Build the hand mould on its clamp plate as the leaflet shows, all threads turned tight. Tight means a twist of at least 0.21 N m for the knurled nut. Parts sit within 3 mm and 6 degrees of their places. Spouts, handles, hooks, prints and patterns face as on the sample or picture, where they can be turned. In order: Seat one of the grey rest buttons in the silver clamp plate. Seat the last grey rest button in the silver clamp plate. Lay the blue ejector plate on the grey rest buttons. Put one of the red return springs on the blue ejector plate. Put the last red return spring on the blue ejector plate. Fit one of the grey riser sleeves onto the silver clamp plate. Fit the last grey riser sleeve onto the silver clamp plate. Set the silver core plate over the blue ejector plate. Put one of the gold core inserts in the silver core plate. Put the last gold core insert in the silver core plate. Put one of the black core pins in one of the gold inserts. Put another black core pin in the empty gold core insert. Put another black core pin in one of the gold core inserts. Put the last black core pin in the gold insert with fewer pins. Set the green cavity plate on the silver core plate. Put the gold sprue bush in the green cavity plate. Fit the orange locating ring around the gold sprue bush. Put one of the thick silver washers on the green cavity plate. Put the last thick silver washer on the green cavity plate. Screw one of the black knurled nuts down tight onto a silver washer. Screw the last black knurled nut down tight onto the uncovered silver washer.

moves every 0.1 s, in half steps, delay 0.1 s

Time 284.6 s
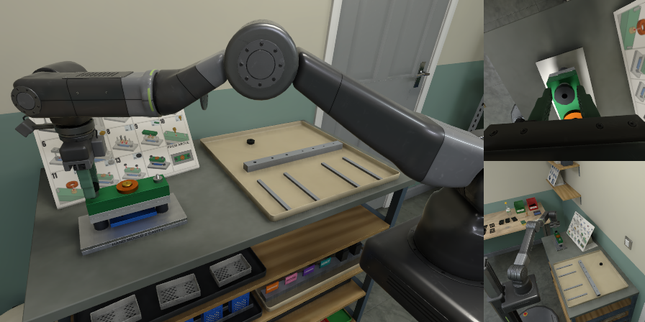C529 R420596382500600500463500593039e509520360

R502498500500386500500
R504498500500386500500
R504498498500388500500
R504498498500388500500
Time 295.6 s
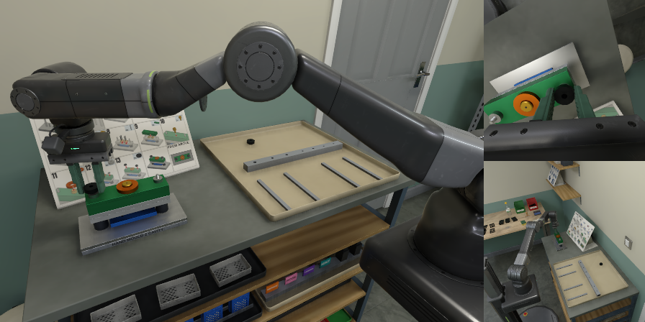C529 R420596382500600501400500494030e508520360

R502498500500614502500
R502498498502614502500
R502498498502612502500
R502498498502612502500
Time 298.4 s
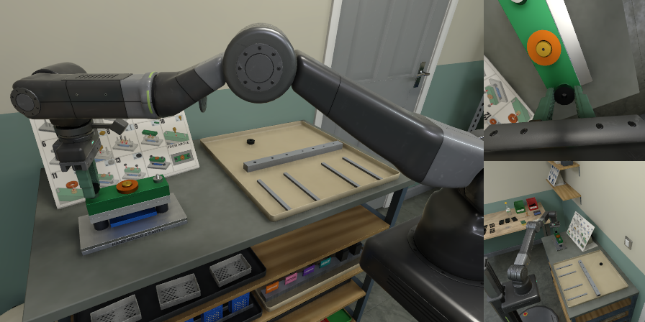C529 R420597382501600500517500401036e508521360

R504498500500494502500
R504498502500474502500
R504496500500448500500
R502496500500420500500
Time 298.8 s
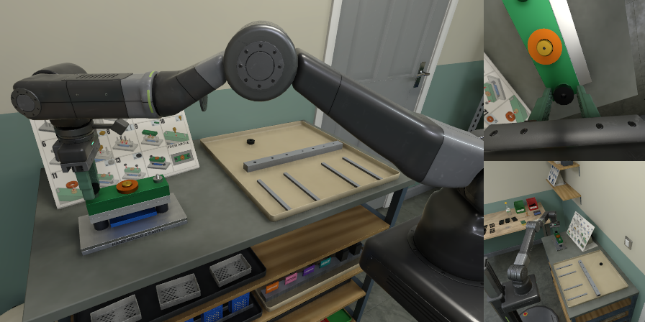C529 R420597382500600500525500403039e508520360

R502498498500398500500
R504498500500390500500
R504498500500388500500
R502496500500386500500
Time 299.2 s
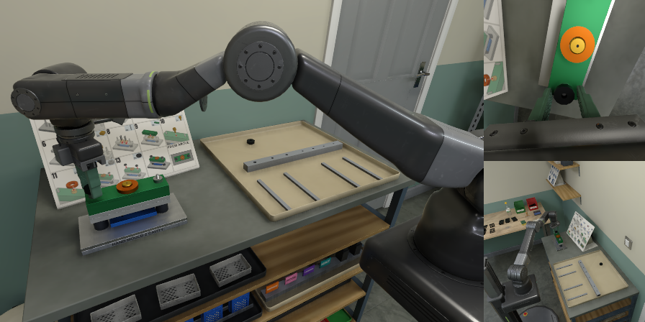C529 R420597382500600500580500440039e508520360

R502496498500386500500
R504498498500388498500
R504498498500388500500
R502498500500386500500
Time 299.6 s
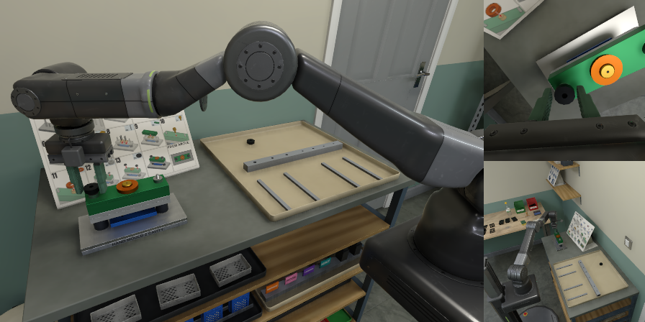C529 R420597382500600500598500519039e508520360

R504496500500386500500
R504498500500388500500
R504498498500388500500
R502498498502386500500
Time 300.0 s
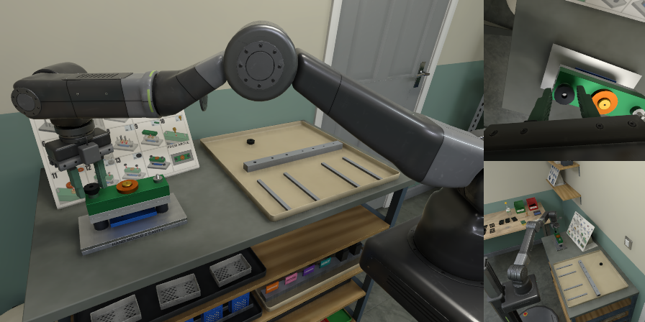C529 R420597382500600500553500585039e509520360

R502498500502386500500
R504498500500388498500
R504498500500388498500
R502498498500386500500
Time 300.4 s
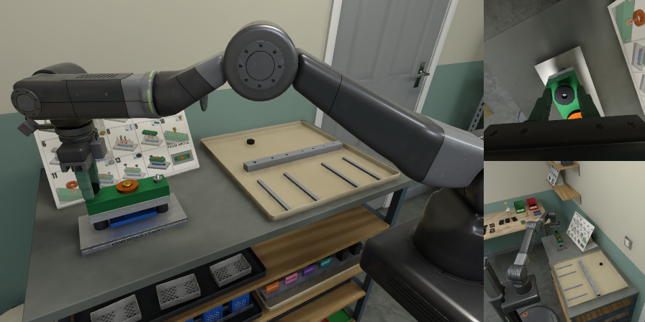C529 R420597382500600501473499596039e508520360

R502496498500386500500
R504496500500386500500
R504498500500388500500
R504498500500388500500
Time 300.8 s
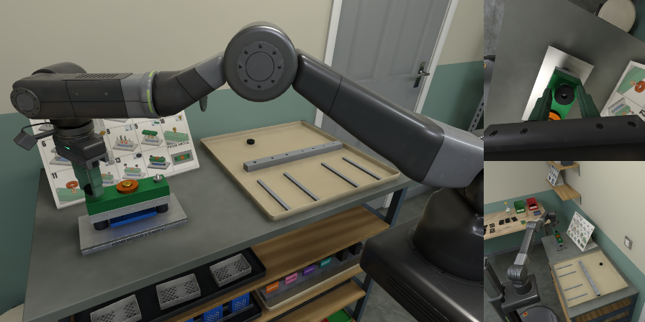C529 R420597382500600501410500545039e508520360

R502498498500386500500
R502498498500386500500
R502498498500388500500
R504496500500388500500
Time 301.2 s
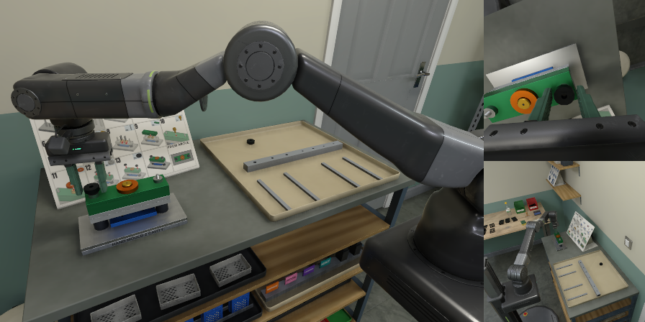C529 R420597382500600500407500464039e508520360

R504496500500392500500
R504498500500416500500
R502498498500446500500
R502498498500474500500
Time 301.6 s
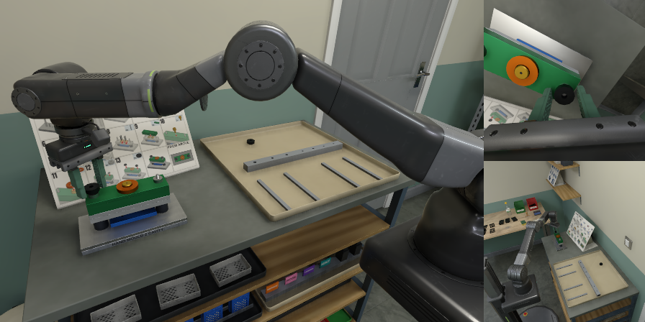C529 R420597382500600500455500411039e508520360

hold
hold
R504498500502500500461
hold
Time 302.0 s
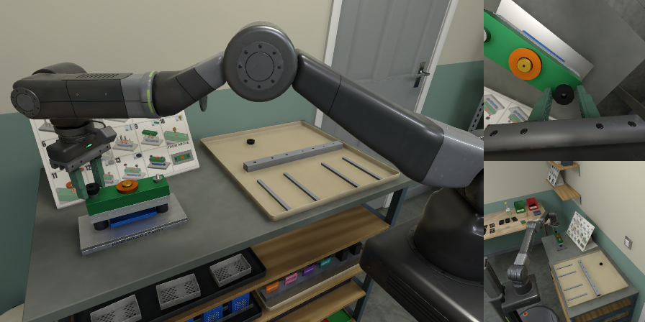C529 R420597382500600500466500406039e508520360

hold
hold
hold
hold
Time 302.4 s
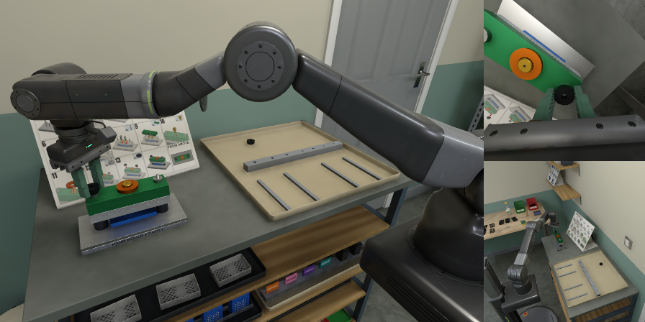C529 R420597382500600501466501406030e508520359

R502498498500504500500
R502498498500526500500
R502498498500552502500
R502498498500580502500
R502498500500602502500
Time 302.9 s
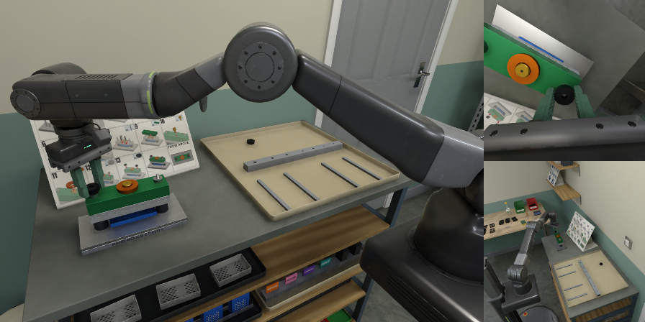C529 R420597382500600501449501414030e508520359

R502498500500612502500
R502498500500614502500
R502498500500612502500
R502498498500612502500
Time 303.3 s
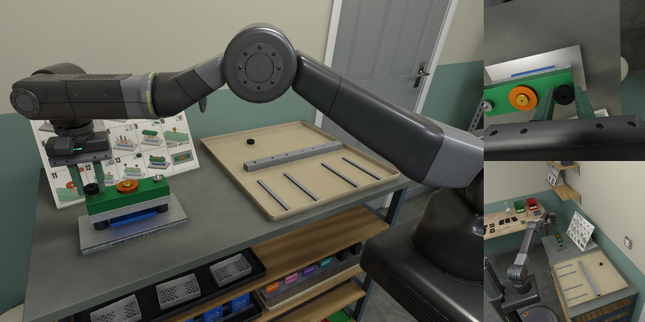C529 R420597382501600501403501475030e508521360

R502498498500614502500
R502498498502614502500
R502498500502614502500
R504498500502612502500
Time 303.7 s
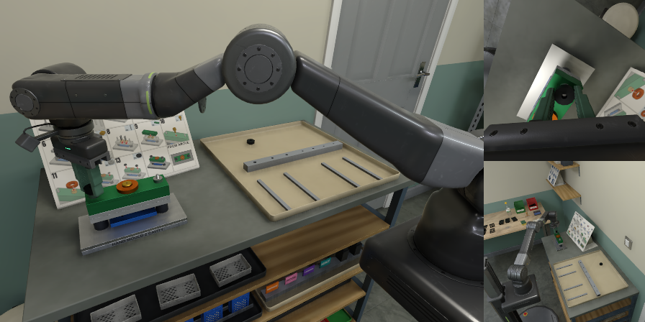C529 R420597382501600500416501554030e508521360

R504498500502612502500
R504498500502614502500
R504498498502614502500
R504498498502614502500
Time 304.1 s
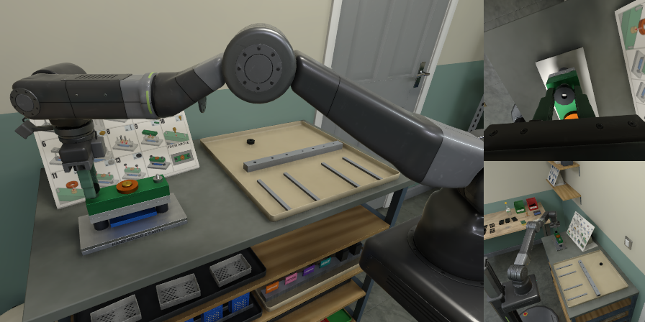C529 R420597382501600500483500598030e508521360

R504498498502614502500
R504498498502612502500
R504498498500612500500
R504498498500614500500
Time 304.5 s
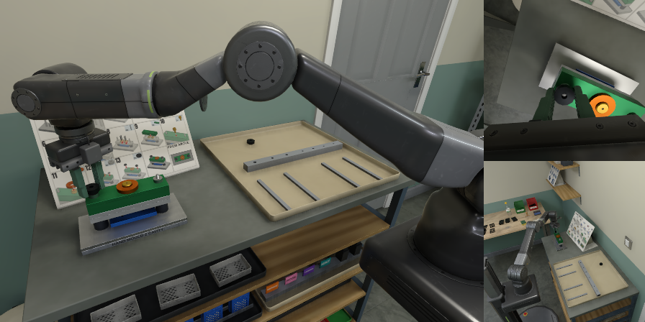C529 R420597382500600501561499579030e508520360

R504498498500614500500
R504498498500612502500
R504498498500612502500
R502498498500614502500
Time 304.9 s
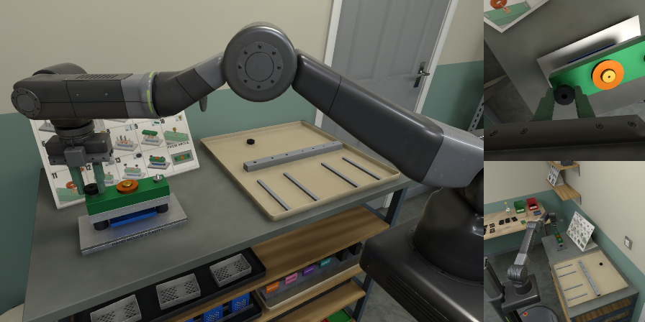C529 R420597382500600501600500509030e508520360

R502498498500614502500
R502498498500614502500
R502498498502614502500
R502498498502608502500
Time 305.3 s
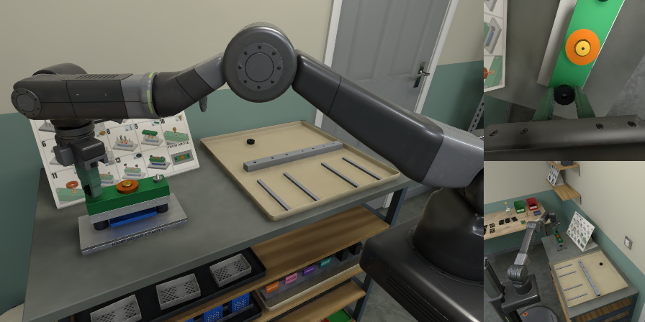C529 R420597382501600500574500432030e508521360

R502498498502582502500
R502496498502554502500
R502496498502526502500
hold
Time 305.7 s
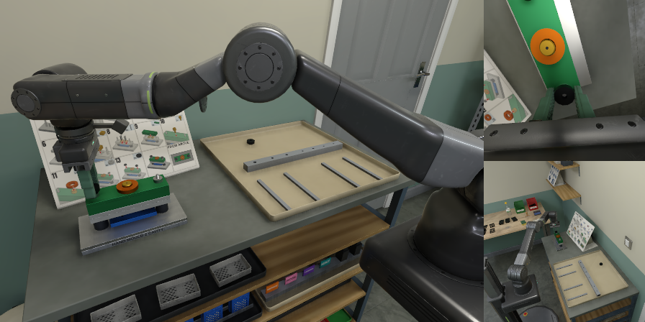C529 R420597382501600500521500402030e508521360

hold
R502496498500500500510
R502496498500500500509
hold
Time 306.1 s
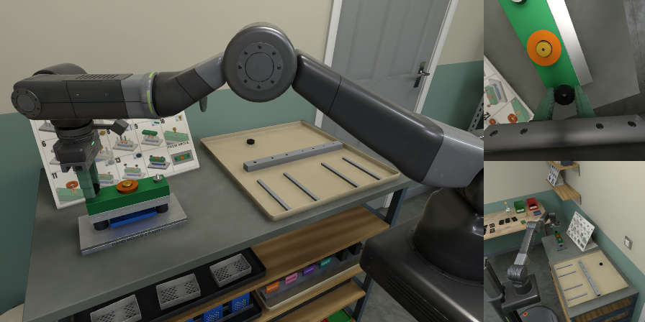C529 R420597382501600500517500401030e508521360

hold
hold
hold
R504498500502496502500
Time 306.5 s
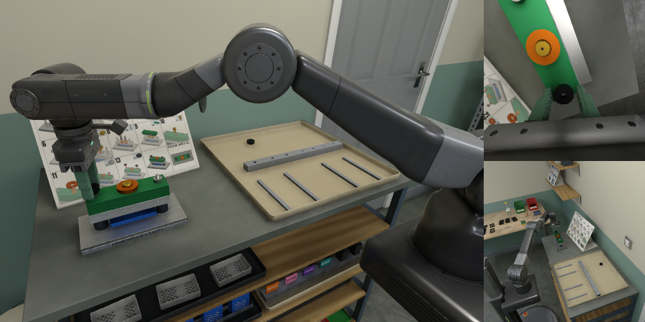C529 R420597382501600500517500402039e508521360

R504498500500474500500
R502498500500448500500
R502498500500420500500
R504498498500400500500
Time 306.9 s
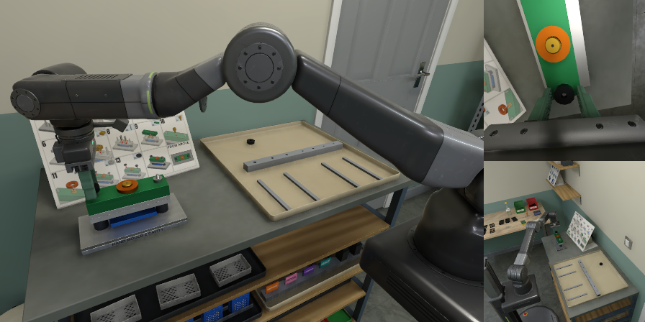C529 R420597382500600501542501409039e508521360

R504496498500390500500
R502498500500388500500
R502498500500388500500
R504498500500388498500
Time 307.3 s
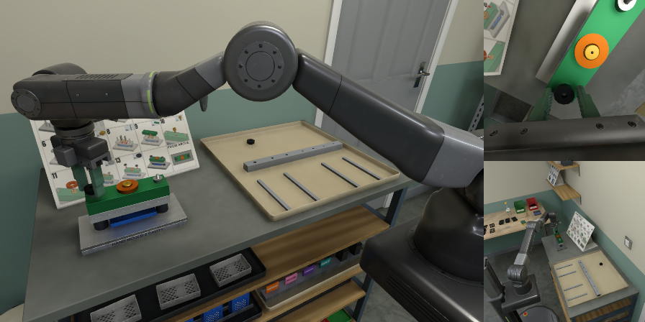C529 R420597382500600501594500467039e508520360

R504496500500388498500
R504498498500388500500
R502498498500386500500
R502498500500386500500
